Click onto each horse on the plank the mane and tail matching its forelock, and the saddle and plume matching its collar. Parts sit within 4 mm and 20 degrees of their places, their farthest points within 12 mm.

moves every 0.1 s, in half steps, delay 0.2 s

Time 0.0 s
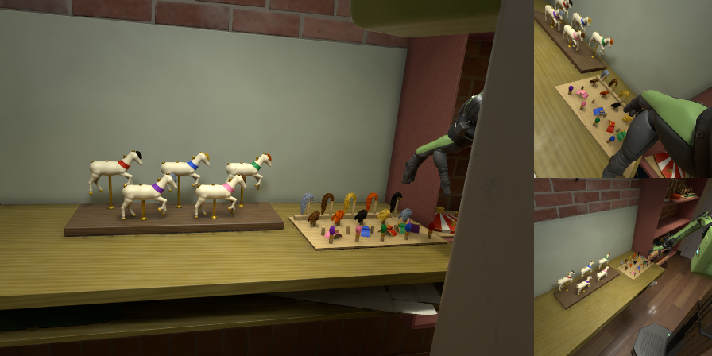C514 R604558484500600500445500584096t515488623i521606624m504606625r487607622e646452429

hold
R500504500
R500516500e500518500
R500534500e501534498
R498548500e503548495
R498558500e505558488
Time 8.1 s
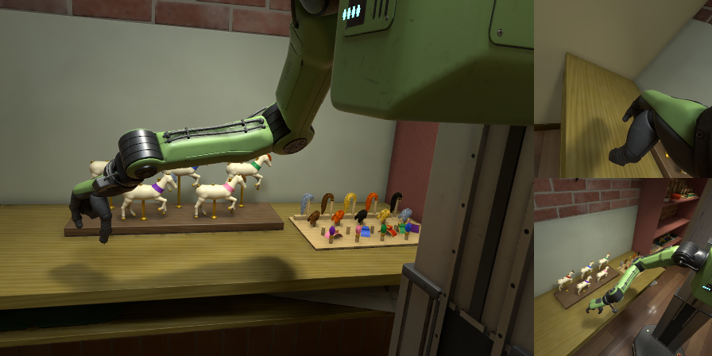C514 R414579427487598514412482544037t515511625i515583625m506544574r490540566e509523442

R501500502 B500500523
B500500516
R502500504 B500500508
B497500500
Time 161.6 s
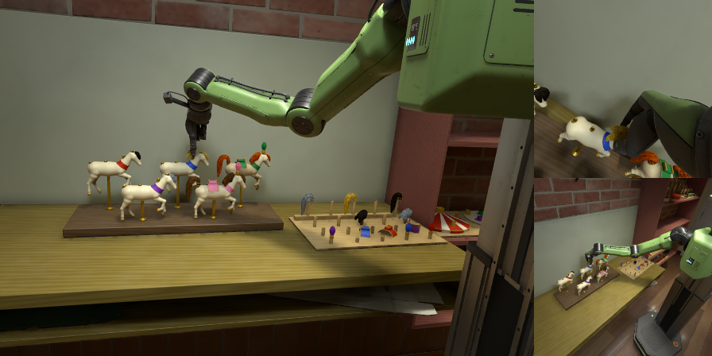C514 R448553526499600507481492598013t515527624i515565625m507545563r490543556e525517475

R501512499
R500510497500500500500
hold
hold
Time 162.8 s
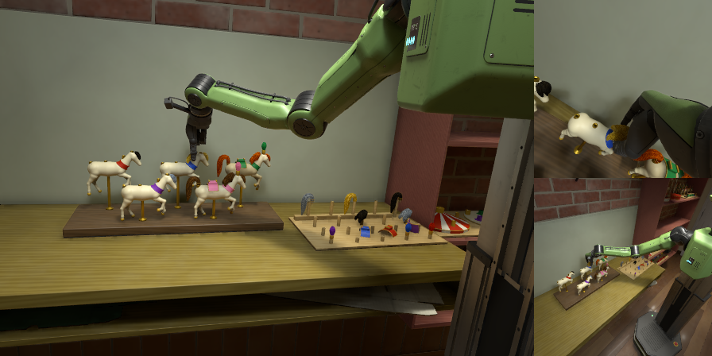C514 R448556526498600507480492598019t514524624i515569626m507545563r490543556e525518475

Rm500499508r500500506
Rt501499500m500500506r500499506
R500498500m499500505r500499505
R501486501
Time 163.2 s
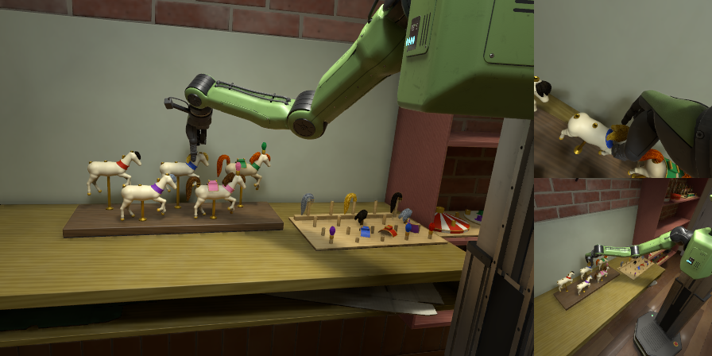C514 R448556526498600507480492598025t514519624i515575626m507543570r490542561e525518475

R504474501501502499500r500499502
R504476501
Ri500499500
R500498500
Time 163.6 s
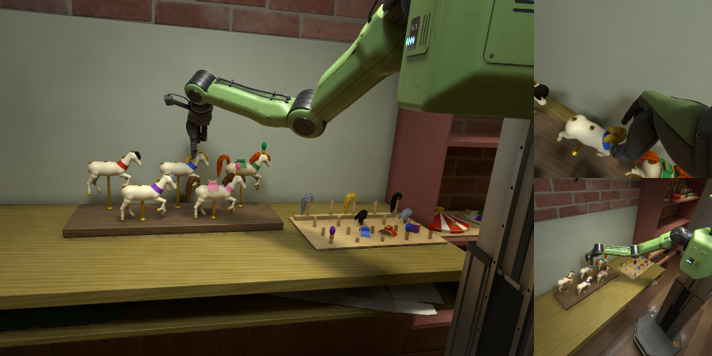C514 R449553526499600508481492598026t515519624i515575626m506543574r490540566e525518476

hold
Rt500504500i500495500
Rt500505500i500494500
Ri500494500
Rt500504500i500493500
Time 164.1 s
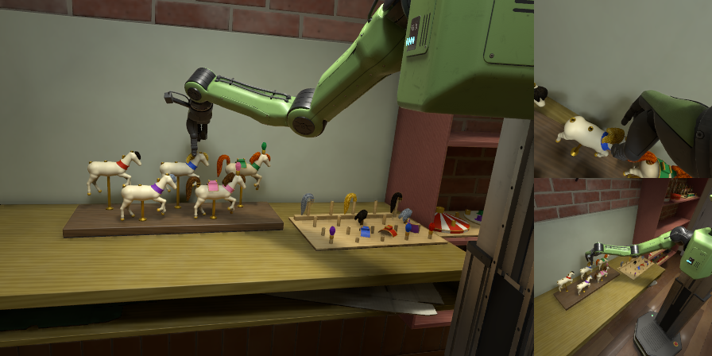C514 R449552526499600508481492598023t515521624i515573626m506543574r490540566e525517476

Rt500504500i500494500
Ri500493499
Rt499504500i500493500
Rt499504500i500494500
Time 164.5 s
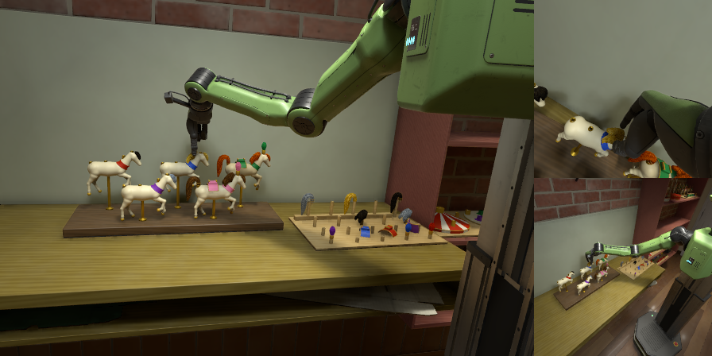C514 R449552526499600508481492598015t515525624i515566626m506543574r490540566e525517476

Rt500504500i500499500
Rt501502500i501495499
Rt501507498i502490497m500500498r500501498
Rm500500497r500500497
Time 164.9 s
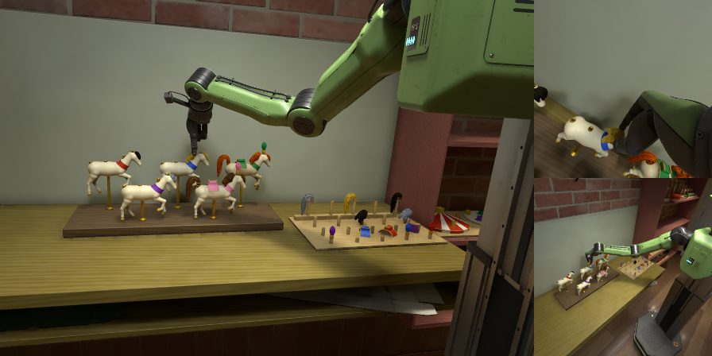C514 R449552526499600508481492598009t515528625i515562626m506543574r490540566e525517476

R500502500t500508498i501490497
R500514503m500500497r500500497
R499526504499498501500
R499536507t501508498i501492498r500501498
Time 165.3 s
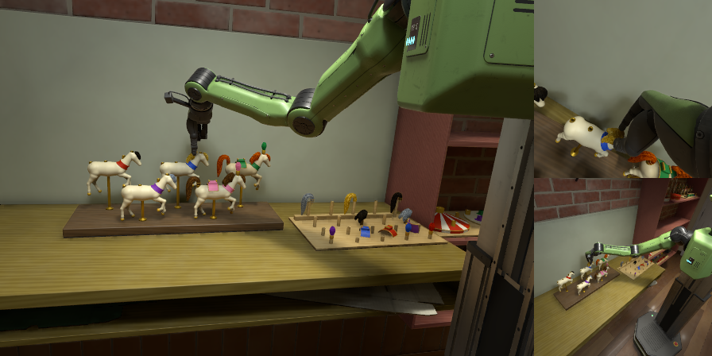C514 R449552526499600508481492598008t515529624i516559626m506544572r490540563e525517476

R502546510
R502546510
R502546510
hold
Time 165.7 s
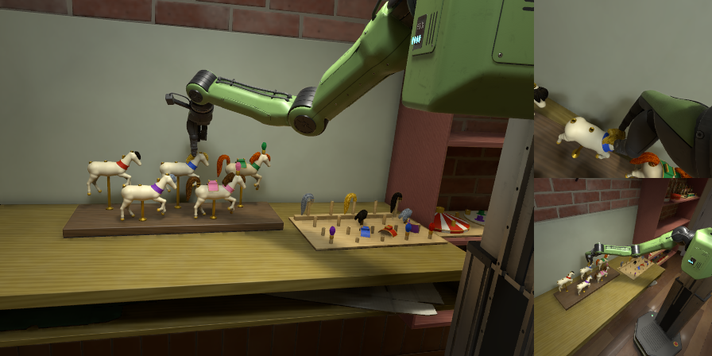C514 R449553527497600509480491598009t514527624i516559626m506544570r490541561e524517476

hold
R504522501
R504504496500500494500
R503502497
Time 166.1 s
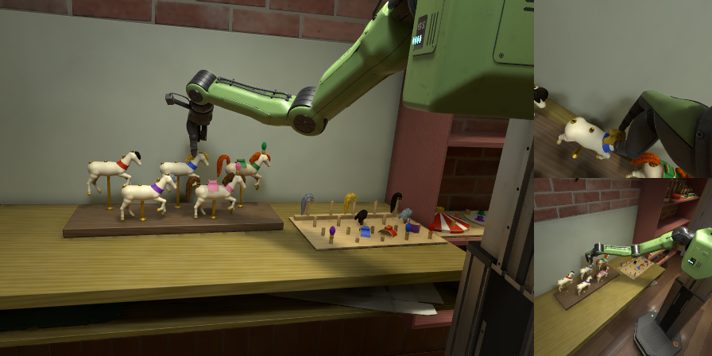C514 R448553527497600508481491598009t513527624i516558626m506544570r490541561e524517475

hold
hold
hold
Rt500505499i501492498m500500499
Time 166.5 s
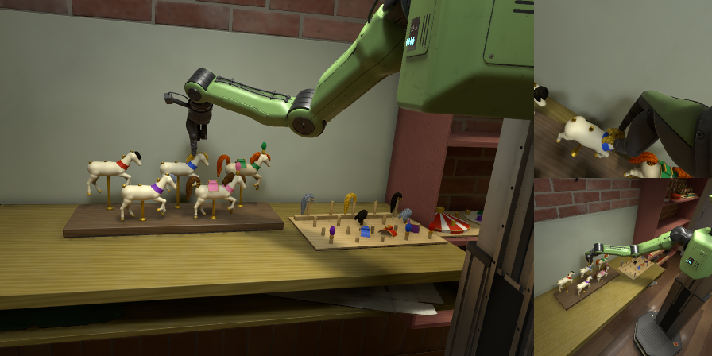C514 R449553526499600508480492598008t515529624i515560626m506544570r490541561e525517476

Rt500501500i500497500
Rt500499500i500501500m500500501
Rt500498500i500502500m500500501
Rt500497500i500503499
Rt500495500i499504500
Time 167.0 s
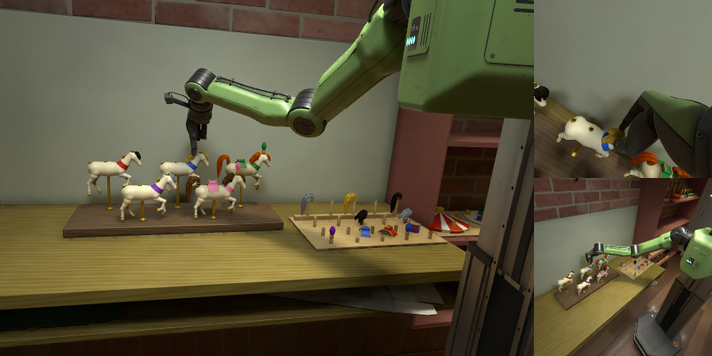C514 R449553526499600508480491598009t515528624i515561627m506544570r490541561e525517476

Rt500487500i499516499m500500502r500500502
Rt500490500i499517499r500499504
Rt500496500i500513499m500500502
Rt500501500i500501500m500500502r500500503
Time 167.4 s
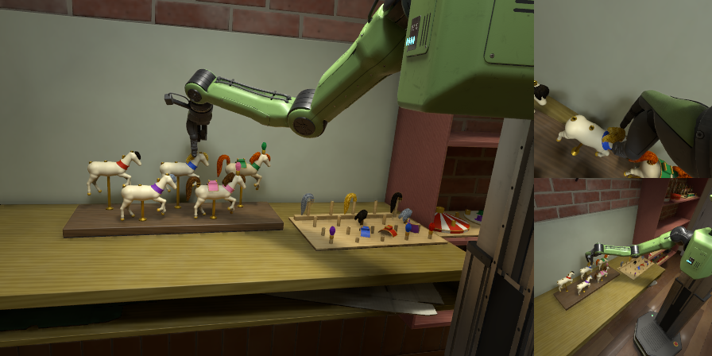C514 R449553526499600508480492598023t515520624i515571626m506544571r490541562e525518476

R500496500i500497500
R499480499500502500500i500496500r500500501
R499462499m500500501
R497442500504498498500
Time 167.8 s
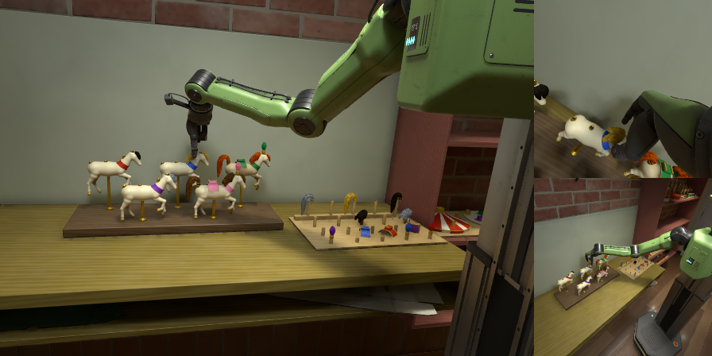C514 R449553526499600508481492598026t515519624i515576625m506544573r490541566e525518476

R496434499504494496500
R494440500503494497500
R493456499503494497500
R496478499
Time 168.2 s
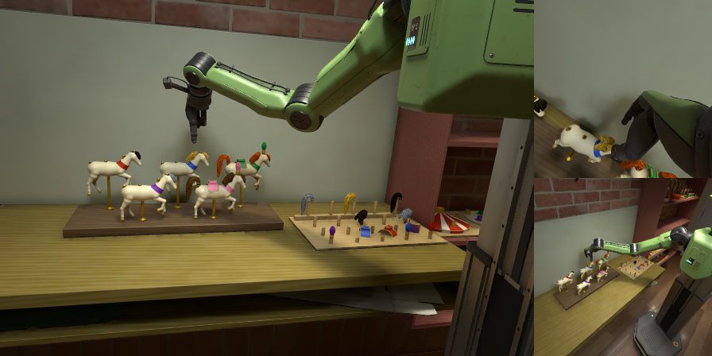C514 R448541526501599510479490597026t515519624i515575625m506544574r490540566e524515477

R499492499
hold
hold
R500500500
B495500499
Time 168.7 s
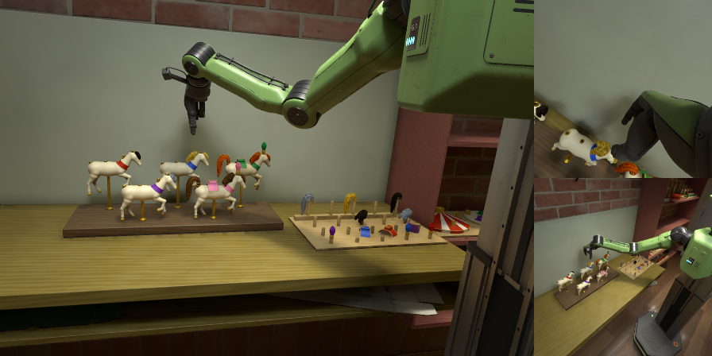C514 R447537526501599511476490597026t515519624i515575625m506544574r490540566e522513478

B486500496
B475500493
B465500490
B456501487
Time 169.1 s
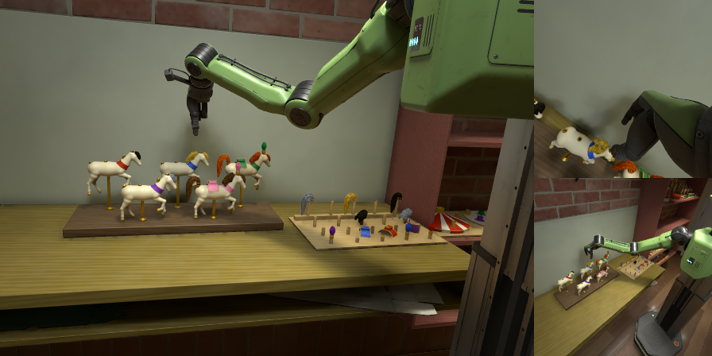C514 R451537527502599511477490597026t515519624i515575625m506544574r490540566e525513478

B449501485
B442501484
B437501484
B433501482
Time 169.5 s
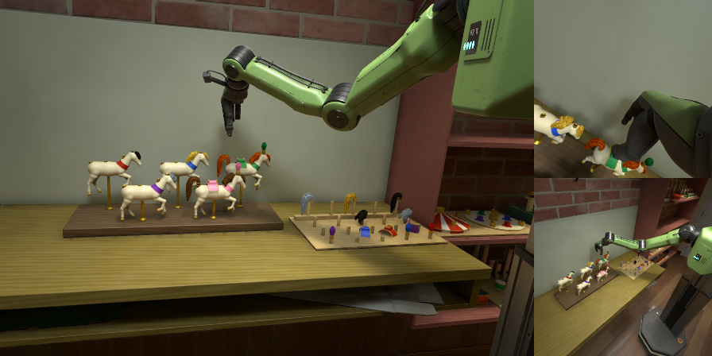C514 R473537530502599511480490597026t515519624i515575625m506544574r490540566e546513479

B430501481
B428501481
R502500501 B429501480
R500500500 B431501481
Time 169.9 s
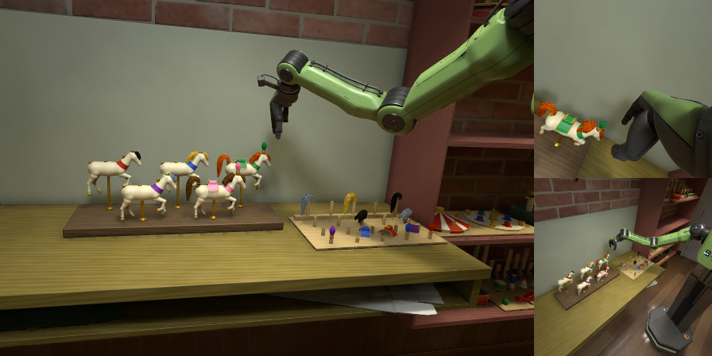C514 R513537534502599511486490598026t515519624i515575625m506544574r490540566e579513479

B435501482
B441501484
R497500498 B447501486
B454501488
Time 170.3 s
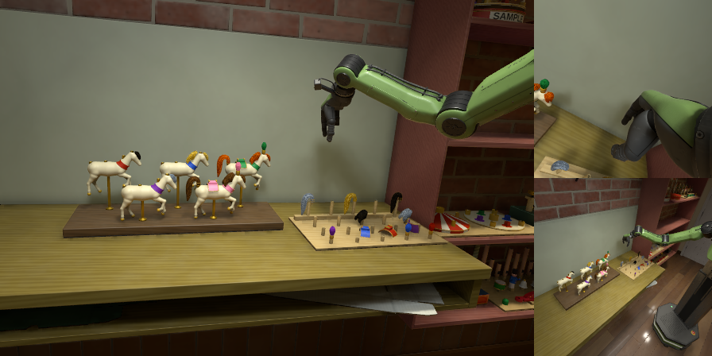C514 R551537537503599511491489599026t515519624i515575625m506544574r490540566e613513478

B463501490
B473501493
B483500497
hold
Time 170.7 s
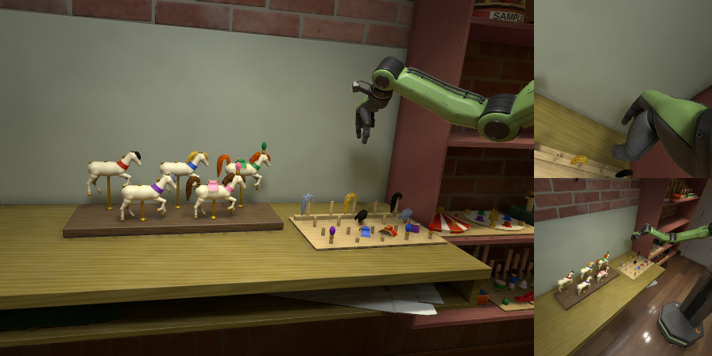C514 R575537537503599511495489599026t515519624i515575625m506544574r490540566e637513476

hold
hold
hold
hold
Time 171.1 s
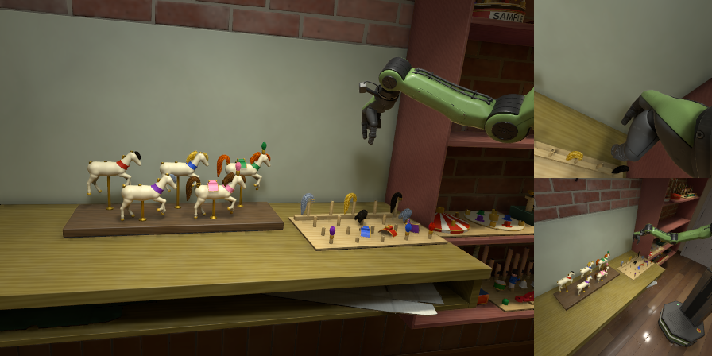C514 R577537536503599511495490599026t515519624i515575625m506544574r490540566e642513475

hold
hold
hold
R496524500498496499500
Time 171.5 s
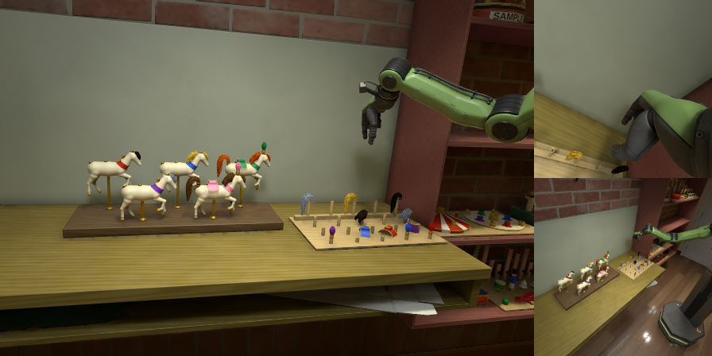C514 R578537536503599511495490599026t515519624i515575625m506544574r490540566e642513475

R495552501497494498500
R493582500497490498500
R488598500497488498500
R488608500497486501500
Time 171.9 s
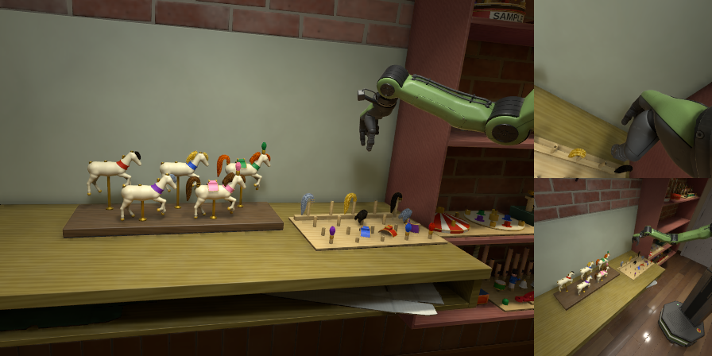C514 R577544537504599509492491599026t515519624i515575625m506544574r490540566e642514474

R488602500498486503500
R491580499500488504500
R494554499500492504500
R497528501501496503500
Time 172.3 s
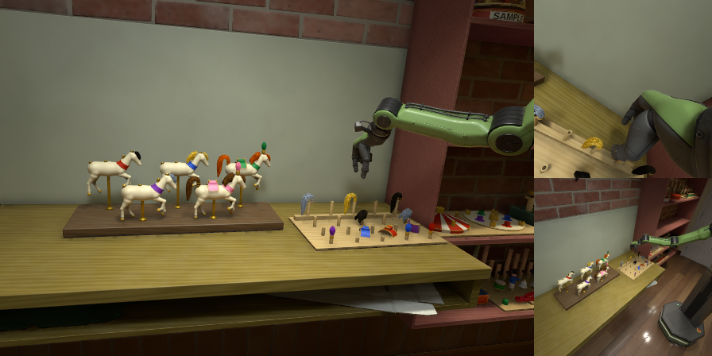C514 R575565537503600507482493598026t515519624i515575625m506544574r490540566e642519470

R497512501
hold
R498502499
R501500498
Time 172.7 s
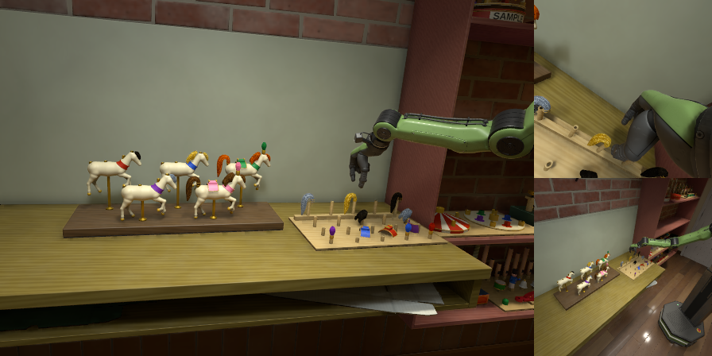C514 R574571537501600507480493598026t515519624i515575625m506544574r490540566e641521468

hold
hold
hold
R500518500499498502500t500504500i500495500
R502538501
